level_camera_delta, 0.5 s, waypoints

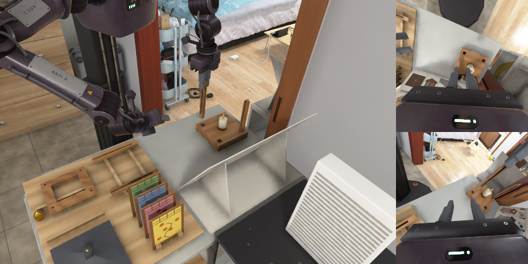R -102 663 788, 43 54 73, 84 -53 -11, 40. L 48 579 901, 0 100 0, 64 0 77, 16. Base. Camera 814, 3 67 74, 100 -4 0

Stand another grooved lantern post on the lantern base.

R434518480441450455500 L589515570500529500485 B500500500
